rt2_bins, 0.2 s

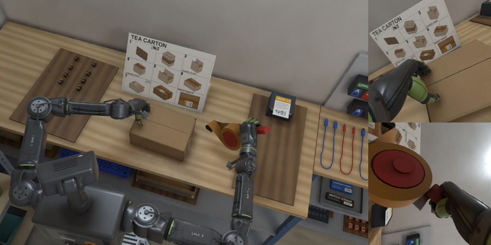R 530 -565 252, 80 -51 -30, 60 65 47, 0, tips 1 51 116, 19 31 78, 5 41 79, -9 28 78, -19 28 77. L 528 -84 123, 1 -24 -97, -99 12 -4, 68, tips 15 -5 125, 21 -88 125, 4 -88 125, -12 -89 122, -27 -91 109. Base. Camera -348 -345 1582, 52 5 -85, 20 -98 7

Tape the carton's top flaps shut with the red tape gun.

0 132 142 131 108 127 144 255 128 128 128 128 128 128 128 128 128 128 128 128 128 128 128 128 128 128 128 128 128 83 128 128 128 128 128 128 128 128 128 128 128 127 128 128 128 128 128 128
